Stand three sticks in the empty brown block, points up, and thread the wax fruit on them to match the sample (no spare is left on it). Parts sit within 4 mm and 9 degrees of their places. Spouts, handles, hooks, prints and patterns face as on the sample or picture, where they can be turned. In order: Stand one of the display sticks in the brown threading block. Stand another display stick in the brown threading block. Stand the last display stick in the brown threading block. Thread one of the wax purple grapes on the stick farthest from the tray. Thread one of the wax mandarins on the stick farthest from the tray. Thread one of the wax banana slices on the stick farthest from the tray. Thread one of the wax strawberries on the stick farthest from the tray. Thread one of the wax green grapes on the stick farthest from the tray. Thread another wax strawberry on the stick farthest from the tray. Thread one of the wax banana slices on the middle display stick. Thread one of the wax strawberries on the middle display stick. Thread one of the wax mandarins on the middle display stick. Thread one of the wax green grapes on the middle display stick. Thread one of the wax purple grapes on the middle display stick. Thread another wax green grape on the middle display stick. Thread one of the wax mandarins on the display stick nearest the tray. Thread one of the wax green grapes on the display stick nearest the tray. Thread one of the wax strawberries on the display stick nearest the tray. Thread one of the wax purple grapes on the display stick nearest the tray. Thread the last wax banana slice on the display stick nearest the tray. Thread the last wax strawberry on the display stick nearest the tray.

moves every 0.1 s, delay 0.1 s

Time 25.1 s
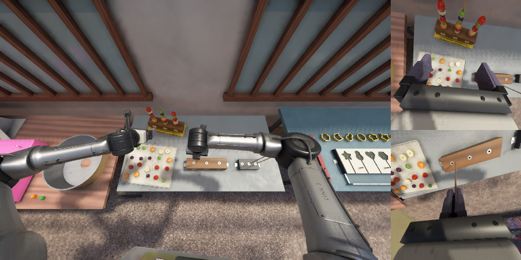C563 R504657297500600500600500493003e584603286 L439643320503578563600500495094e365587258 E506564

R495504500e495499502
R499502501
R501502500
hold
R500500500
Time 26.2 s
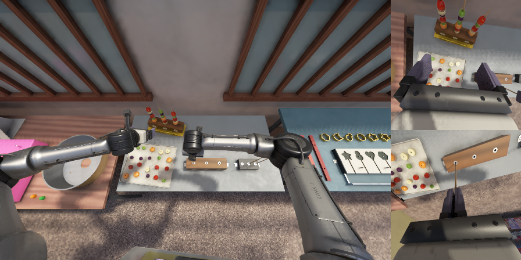C563 R501662297500600500600500493003e581604286 L439643320503578563600500494094e365587258 E506564

R500525500
R500527500
R500523500
R500516500500500500512
R500508500
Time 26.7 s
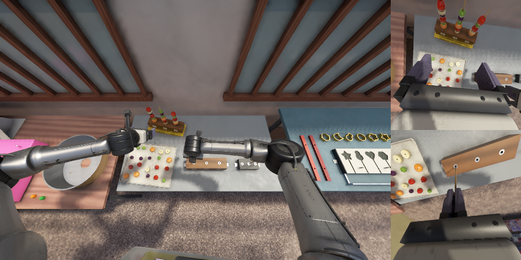C563 R501674297500600500600500493003e579610283 L439643320503578563600500495094e365587258 E506564

hold
hold
hold
hold
hold
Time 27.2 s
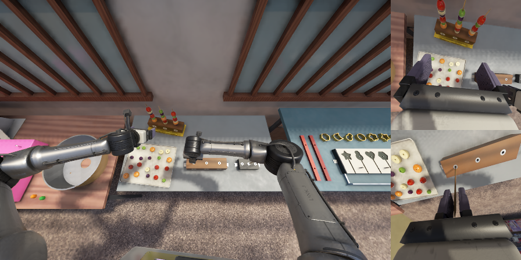C563 R501676297500600500600500493015e579611283 L439643320503578563600500494094e365587258 E506564

hold
hold
R500491500500500500509
R500480500e503488506
R501469500e504483508
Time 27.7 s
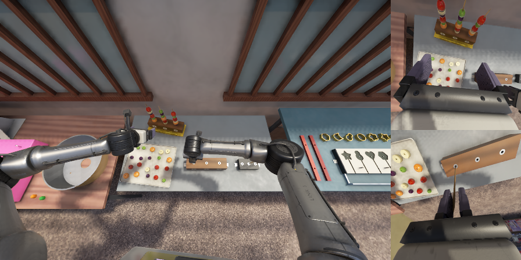C563 R500673297500600500600500493015e579611283 L439643320503578563600500494094e365587258 E506564

R502465500e506482508
R511471500
R522481500
R536491500
R546498500
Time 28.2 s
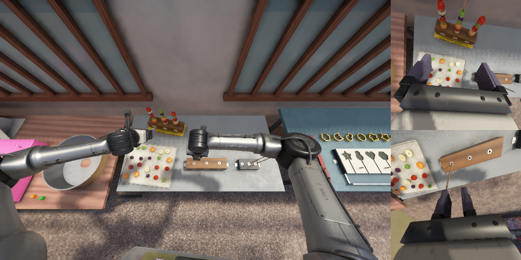C563 R507659297500600500600500493024e586602286 L439643320503578563600500494094e365587258 E506564

R552501500
R553501500e545489480
R552500500e543487478
R552500501e541487476
R553501500
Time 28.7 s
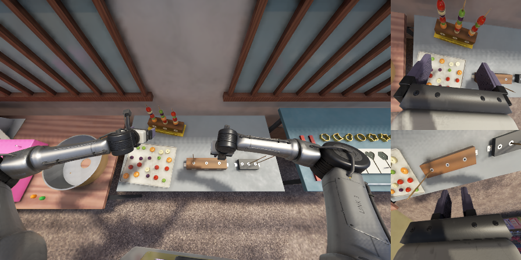C563 R535659298500600500600500493024e610598276 L439643320503578563600500494094e365587258 E506564

R553500500
R552500500
R552500501
R553500500
R553500500e525486470
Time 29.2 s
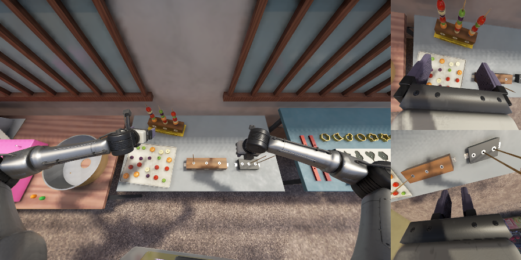C563 R564659299500600500600500493024e630591261 L439643320503578563600500494094e365587258 E506564

R552501500e522484472
R550500501
R543500500
R533501500
R520503500
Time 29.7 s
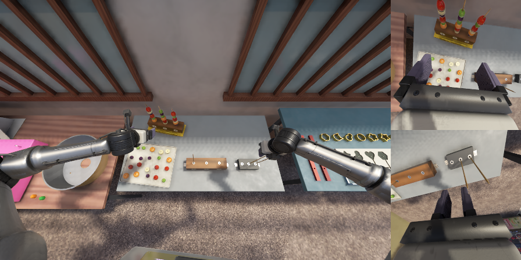C563 R590659300500600500600500493024e643584245 L439643320503578563600500494094e365587258 E506564

R510505500
R503505500
R501504500
hold
hold
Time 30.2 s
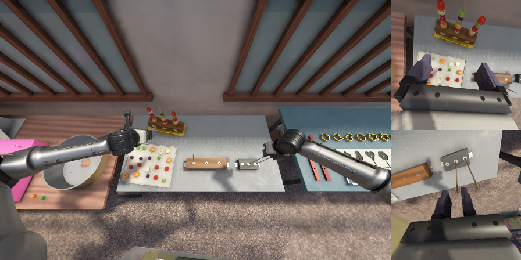C563 R594661300500600500600500493024e644584243 L439643320503578563600500495094e365587258 E506564

hold
R500508500500500500491
R500517499501500500500
R500526497
R501529496502500500500
R501524497
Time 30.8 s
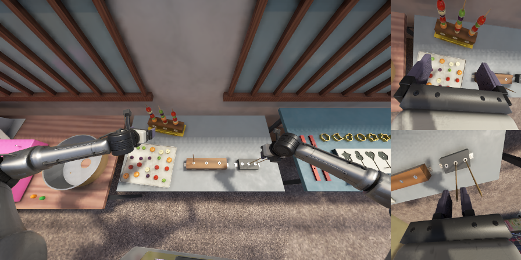C563 R594669299500600501600500493016e643587243 L439643320503578563600500495094e365587258 E506564

R501516499
R501508500
hold
hold
R500500500500500501485
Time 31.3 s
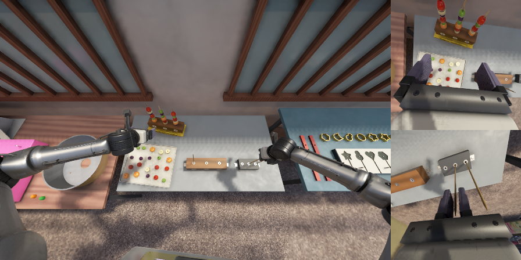C563 R595675299500600502600500493015e642590243 L439643320503578563600500494094e365587258 E506564

hold
R500500500500500500500
hold
hold
hold
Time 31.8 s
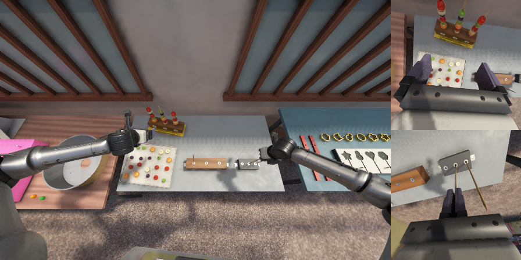C563 R595675299499600502600501493003e642590243 L439643320503578563600500494094e365587258 E506564

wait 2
R500491499
R500480499
R500469500e506484496
R497462500e507480496
R487465500
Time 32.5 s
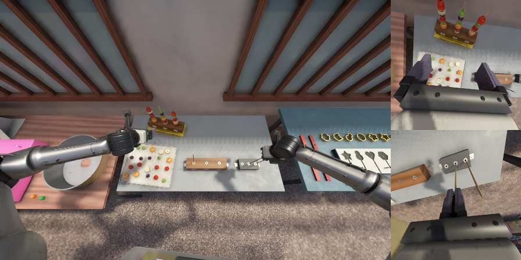C563 R595668298499600503600501493003e644587242 L439643320503578563600500494094e365587258 E506564

R476475499
R462487501
R452497502
R447501502499500500500
R446502501
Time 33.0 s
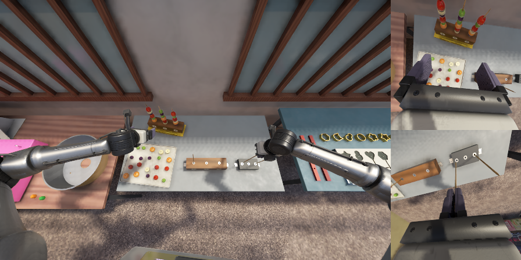C563 R579656298499600503600501493003e641585249 L439643320503578563600500495094e365587258 E506564

R447501501e472512535
R447501501e469511535
R447501502499500500500e466512534
R447502501e461514533
R447501501e461513530
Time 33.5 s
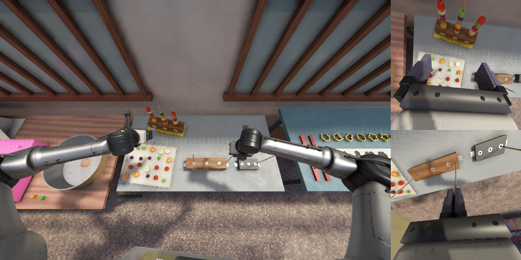C563 R550657298500600501600500493003e624593267 L439643320503578563600500495094e365587258 E506564

R449501501e460512527
R457501501500500500500
R466501501
R478502501
R487503501
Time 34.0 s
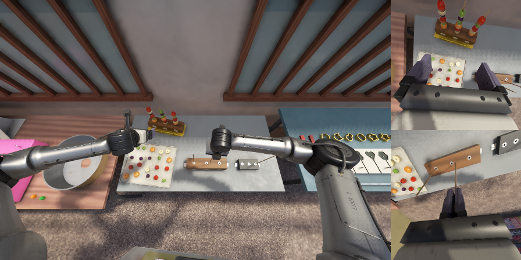C563 R525657298500600500600500492003e604599280 L439643320503578563600500495094e365587258 E506564

R495503500
R499503500499500500500
hold
hold
hold
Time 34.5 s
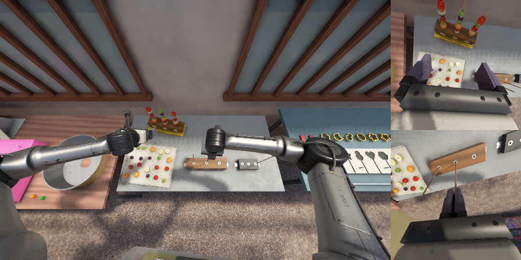C563 R522659298500600500600500492003e600600281 L439643320503578563600500494094e365587258 E506564

R500505498
R500511497
R500515497
R500518499
R500524500
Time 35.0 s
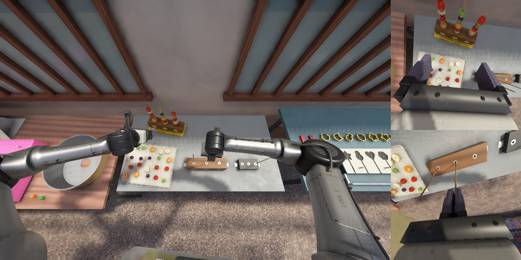C563 R522664297500600500600500492003e600602280 L439643320503578563600500494094e365587258 E506564

R500528500
R500524500e495508498
R500516500501500500512
R500507501
R500502500500500500500
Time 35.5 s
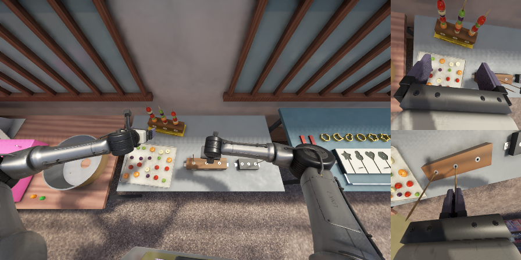C563 R522675297500600500600500492003e598608278 L439643320503578563600500495094e365587258 E506564

hold
hold
hold
R500499500500500500509
R500491500
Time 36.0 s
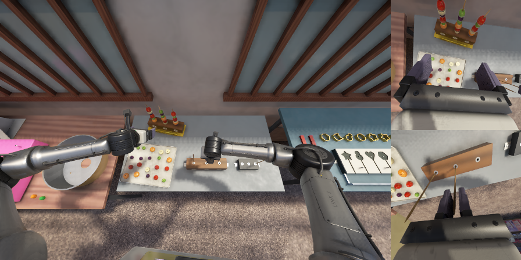C563 R522676297500600500600500493019e598608278 L439643320503578563600500494094e365587258 E506564

R501481500
R501470500
R503463501
R511470500
R523482501
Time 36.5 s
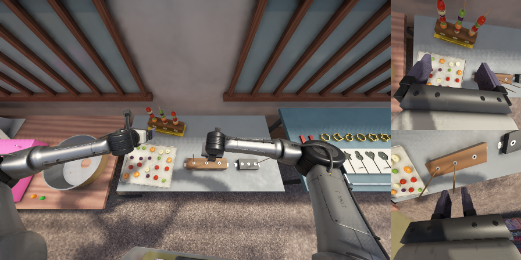C563 R523662297500600501600500493024e601603280 L439643320503578563600500494094e365587258 E506564

R537493500e531486486
R547498500
R553500500
R553501500
R553500500
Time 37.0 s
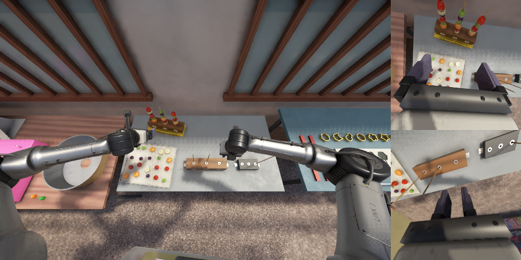C563 R546659298500600500600500493024e618596271 L439644320503578563600500494094e365587258 E506564

R553500501
R554500501e530484470
R553501501e527484470
R553500501e524486469
R553500500e521488469
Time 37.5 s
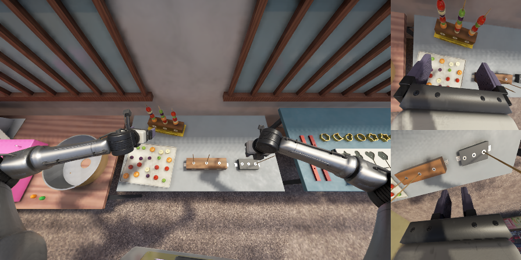C563 R575659299500600500600500493024e636588255 L439643320503578563600500494094e365587258 E506564

R553500500e518488471
R551500500
R544501500
R534501501
R521503501
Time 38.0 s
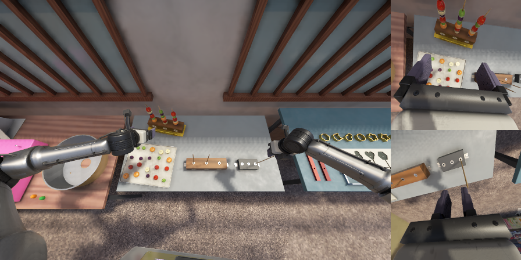C563 R601659300500600500600500493024e646582240 L439643320503578563600500494094e365587258 E506564

R511505500
R503505500
R501503500
hold
hold
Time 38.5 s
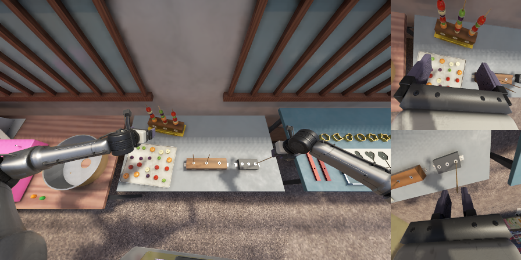C563 R605661300500600500600500493024e647582238 L439643320503578563600500495094e365587258 E506564

R499500500
hold
R500502500500500500491
R500509499
R501517499
R501525498501500500500
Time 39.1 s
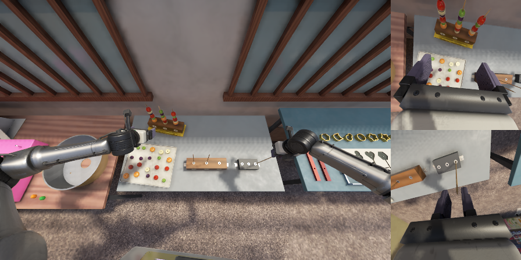C563 R605663300500600500600500492024e646583238 L439643320503578563600500494094e365587258 E506564

R501529497502500501500
R501524497
R501516499
R500508500
hold
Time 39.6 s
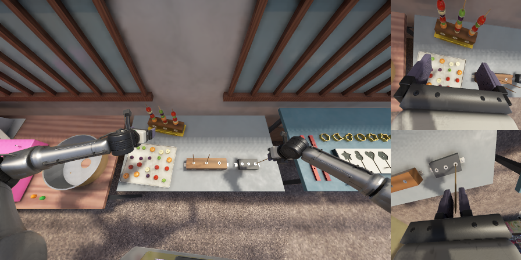C563 R606675299499600502600501493015e645588239 L439643320503578563600500494094e365587258 E506564

hold
R500499500500500500485
hold
R500500500
hold
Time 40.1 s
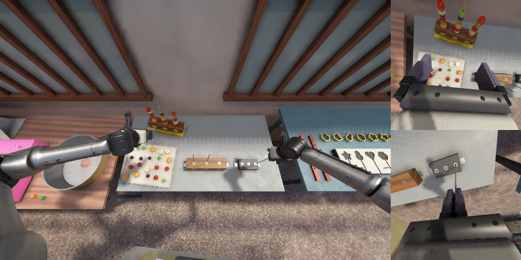C563 R606675299499600502600501493003e645588239 L439643320503578563600500494094e365587258 E506564

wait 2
R500491500e502493500
R500480500
R500468500
R497462499
R487466499
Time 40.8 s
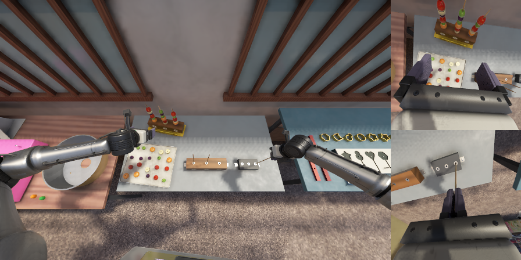C563 R606667299499600502600501493003e646584237 L439643320503578563600500494094e365587258 E506564

R474475500
R460487501
R451497502e487507528
R446502502
R446501502499500500500
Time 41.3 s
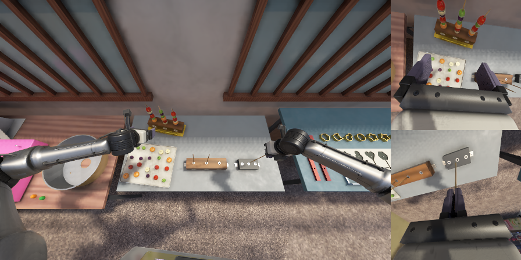C563 R590656299499600502600501492003e644583243 L439643320503578563600500495094e365587258 E506564

R446501501
R446502501
R446502501e470512536
R448501502499499500500
R455500502
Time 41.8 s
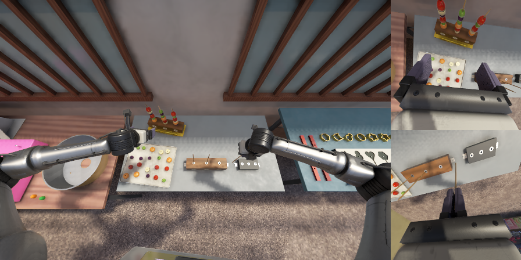C563 R560657298500600501600501492003e630590261 L439643320503578563600500495094e365587258 E506564

R464502500500500500500
R477503500
R487503500500500500500
R495503501
R499503500
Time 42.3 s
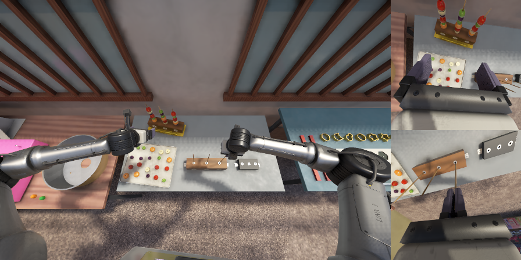C563 R543658298500600500600500493003e618595271 L439643320503578563600500495094e365587258 E506564

hold
hold
hold
R500505499
R500511499
R500516499
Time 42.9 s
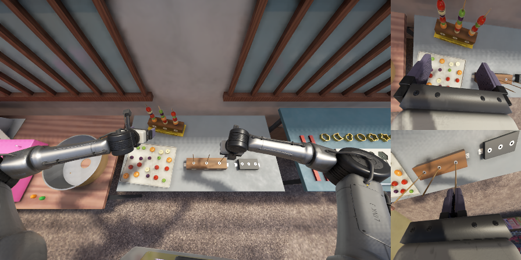C563 R543659298500600500600500493003e618596271 L439643320503578563600500494094e365587258 E506564

R500519499
R500524500
R500528500e494511499
R500523500
R500515500500500500512
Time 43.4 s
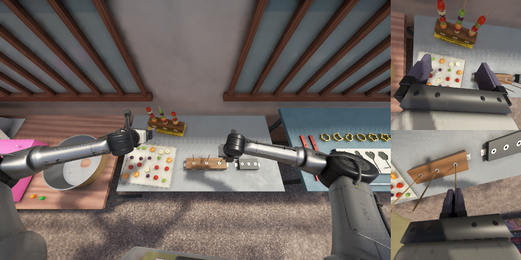C563 R543671298500600500600500493003e616601270 L439643320503578563600500495094e365587258 E506564

R500508500
hold
hold
hold
hold
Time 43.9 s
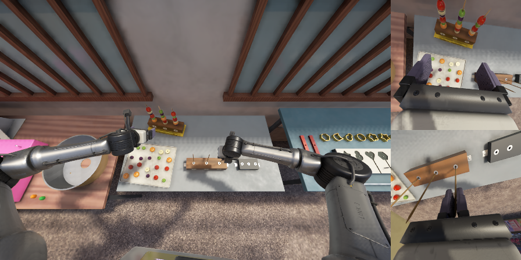C563 R543676298500600500600500493013e615603270 L439643320503578563600500494094e365587258 E506564

hold
hold
R500490500500500500509 L498508499500500500460
R500479500 L496518498500500500460
R501469500 L493529495500500500460
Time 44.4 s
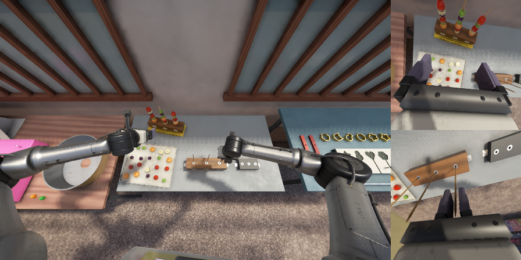C563 R543674298500600500600500493015e615603270 L438645320503578563600500494094e365587257 E506564

R504464500 L491538494
R513470500 L489544493
R525481500e520482489 L488547492500500500460
R539491500e527483480 L488548492500500500460
R549496500e531485472 L489548492500500500468
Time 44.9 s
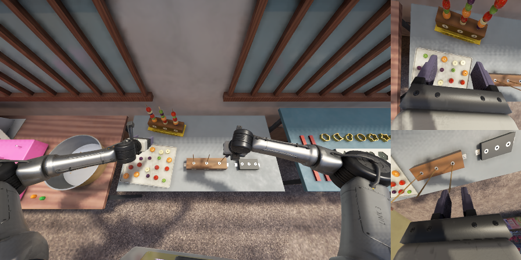C563 R548659298500600500600500493024e622594268 L433665317503578563600500494067e366595254 E506564

R554498500e531486468 L489548492
R554497500e528485468 L488548492
R554498500 L487548492
R554498500 L488547492
R551498500 L489546493
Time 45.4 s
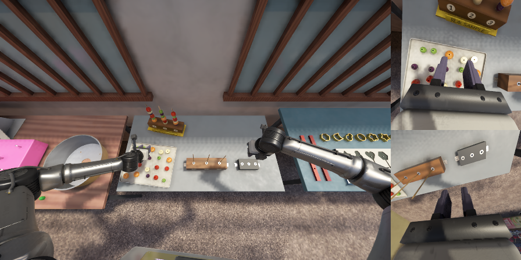C563 R577657299500600500600500493024e639586252 L427692312503578563600500494035e369605251 E506564

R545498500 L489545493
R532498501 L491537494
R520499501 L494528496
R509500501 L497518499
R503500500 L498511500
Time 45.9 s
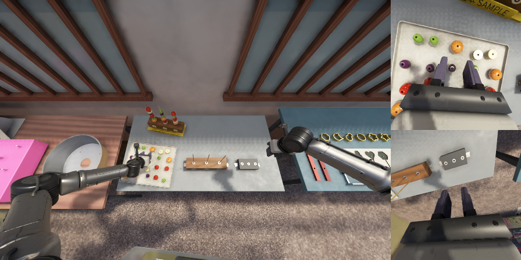C563 R597656300500600500600500493024e646582240 L422713309504578563600500494035e375617249 E506564

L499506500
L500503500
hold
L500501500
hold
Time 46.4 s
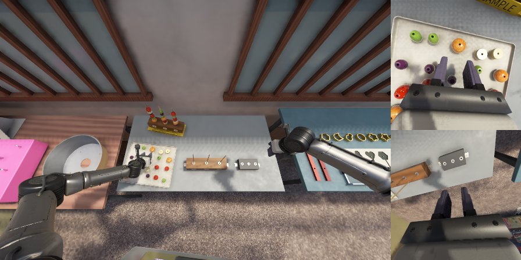C563 R598656300500600500600500493024e646582240 L422717309503578563600500494035e377619249 E506564

hold
L499499492
L498499485
L498500484
L498500488
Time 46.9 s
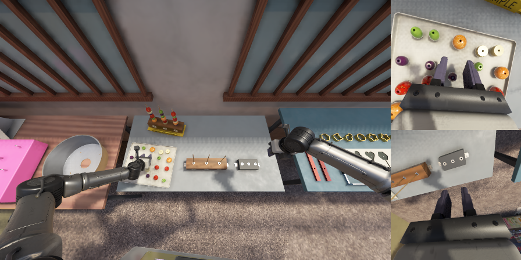C563 R598656300500600500600500493024e646582240 L421717306503578563600500494035e376619247 E506564

L499500493
hold
L500500500
hold
hold
L501507500
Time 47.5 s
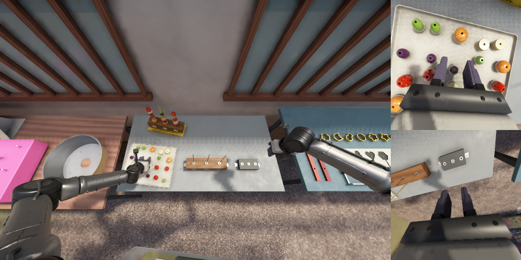C563 R598656300500600500600500493024e646582240 L421717302503578563600500494035e375619245 E506564

L501514500
L502520499
L500522499
L500518500
L500512500
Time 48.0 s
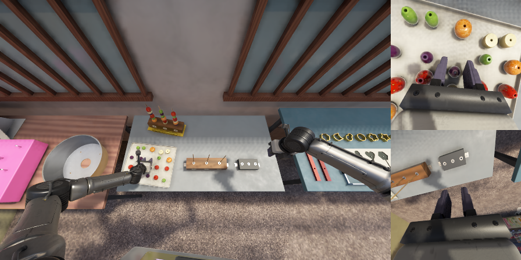C563 R598656300500600500600500493024e646582240 L421726302503578563600500494035e379624245 E506564

L500506500
hold
hold
L500500500500500500486
hold
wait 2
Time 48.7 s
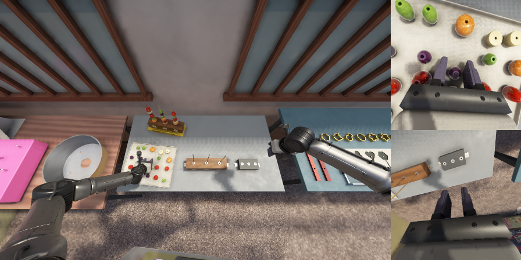C563 R598656300500600500600500493024e646582240 L421728302503578563600500494035e381626245 E506564

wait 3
L500500500500500500495
hold
hold
L500491500e495492504
L501480500
L504469500
